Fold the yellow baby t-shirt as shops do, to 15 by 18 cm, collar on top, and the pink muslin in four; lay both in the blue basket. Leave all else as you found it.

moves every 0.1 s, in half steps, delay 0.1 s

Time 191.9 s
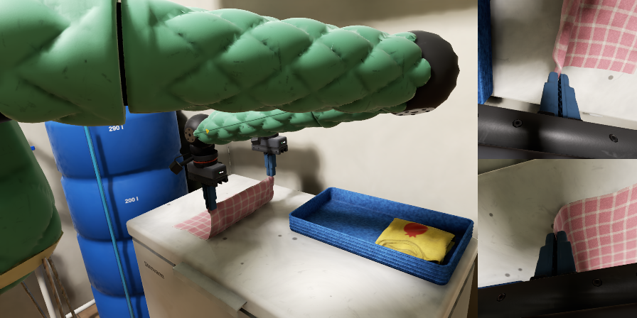C518 R472603453499600500429499570003e557514367 L518601500500600500429500570002e401502529

L500498497
R498498499
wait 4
R497498500 L499496502
R496498502
hold
hold
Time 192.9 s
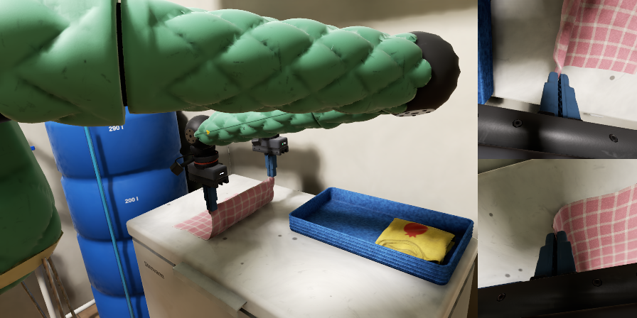C518 R472603453499600500429499570003e557514367 L518601500500600500429500570002e402503528

hold
R496498499 L496498499
R494498501500500497500 L493498502
R489498504 L488498506
R484498511 L484500511
R481500516 L480502517
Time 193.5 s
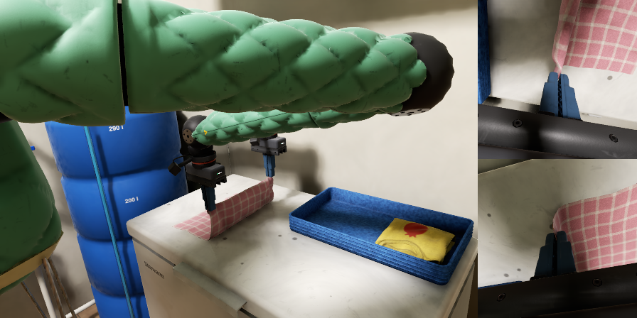C518 R471603454501600500429500570003e557514369 L517601501500600500429500570002e400503529

R477502518 L475504521
R473506520 L471506523
R472508521 L471508523
R472510521 L468512526
R472512521e481512536 L469514525
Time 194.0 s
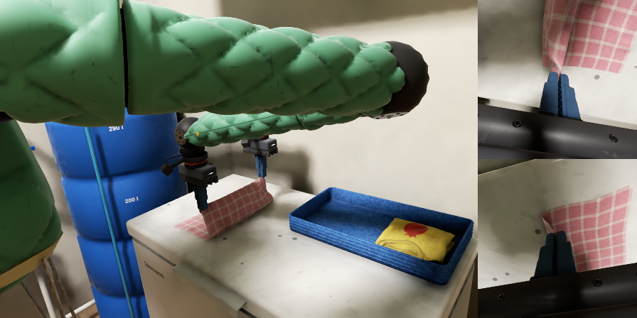C518 R464605460501600500429500570003e553517377 L510604507500600500429500570002e394504532

R472516521 L471516523
R472516521 L471518523
R473518520 L472518521
R476518519 L473520523
R477518518 L475520521
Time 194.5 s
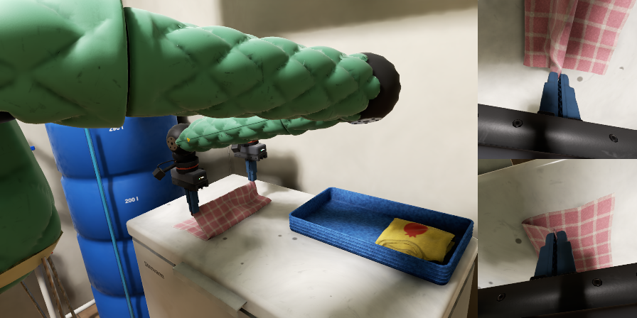C518 R457610466501600500429501570003e548520386 L501609514500600500429500570002e386506534

R477520518 L475522521
R477522518 L476524519e496518499
R477524518 L474526518e498520499
R478526516 L477526518e498522499
R480526513 L478528516e501522498
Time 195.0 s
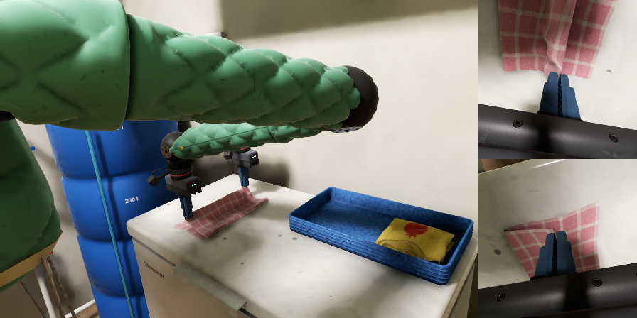C518 R450617472501600500429501570003e542525393 L494617521500600500429500570002e380508536

R483524513 L482526514500500500500e500524497
R484522511 L483522513
R487518508 L486518509
R490512503 L490512507
R494506501 L493506502
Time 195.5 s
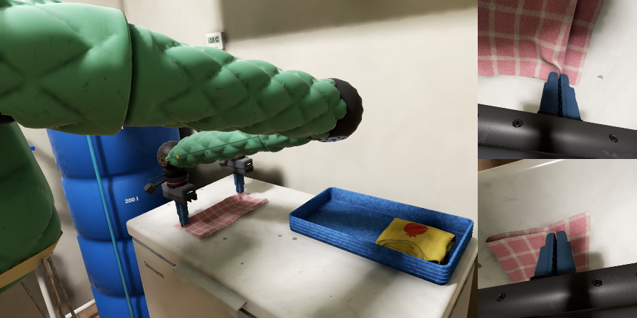C518 R446624476501600500429501570003e537530398 L490624525500600500429500570002e377512536

R497504500 L496504499
hold
hold
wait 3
R501498496 L502496497
hold
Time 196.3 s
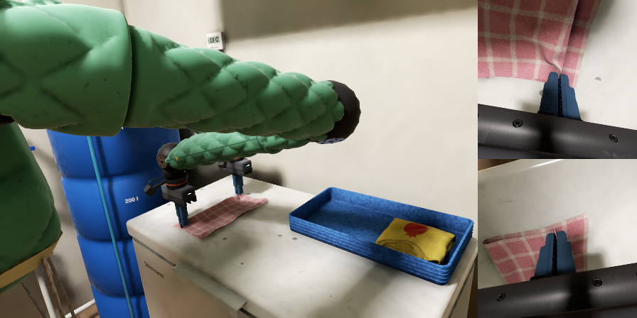C518 R446625476501600500429500570003e536531398 L489625525500600500429500570002e376513536

L501496496
hold
hold
R496498499499500502500 L497498500
R493498500 L496498502
R493498500 L494496501
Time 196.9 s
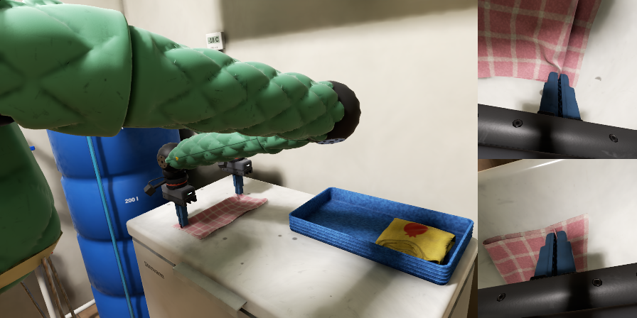C518 R445625476500600500429500570003e536531398 L489625525500600500429500570002e376513536

R494498501 L494496501
R498500499 L497498500
R501502496 L501502498
R502504494 L505504494
R503506492 L506504492
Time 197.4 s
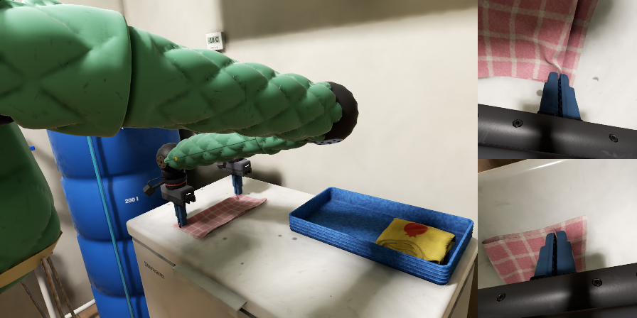C518 R445625477500600500429500570003e536532399 L489626526500600500429500570002e375513536

R506508492 L505502494
R506508492 L505502494
R504508491
L501500496
R504508495
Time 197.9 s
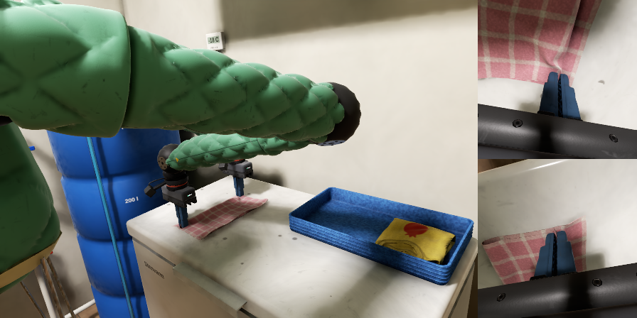C518 R445626476500600500429500570003e537532398 L490627525500600500429500570002e377514536

hold
R502508494
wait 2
R502504494 L501498498
R502502494
R501502496
R501500496 L500498497
hold
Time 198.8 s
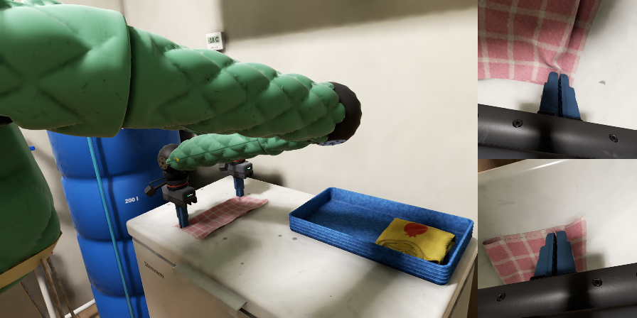C518 R446626476500600500429500570003e537532398 L490627525500600500429500570002e377514536

hold
R500500497
hold
R501500496 L501500498
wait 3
R498500499500500500510 L498498499500500500510
R497500500 L497498500
R494500501 L496500502
R494500501502500501513 L496498502500500500507
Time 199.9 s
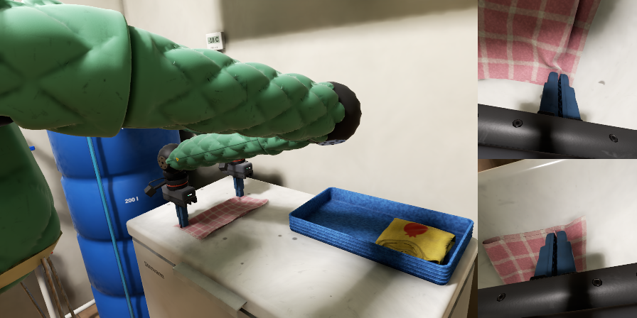C518 R446626476500600500429500570005e537532398 L490627525500600500429500570010e377514536

R496498502 L494498501
R497496500 L494500501
hold
R498496499
hold
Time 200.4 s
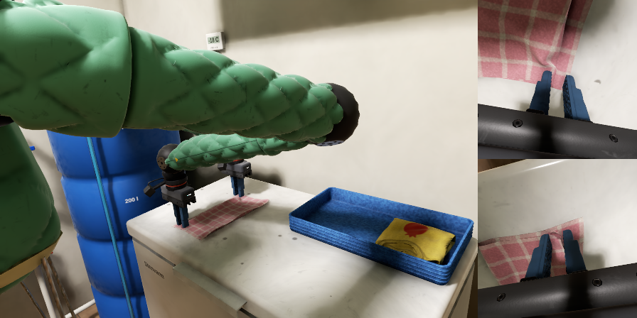C518 R445626477499600500429499570018e536532398 L489627526500600499429500570017e376514536

hold
L500498497502500501500
hold
hold
R500490497 L500490497
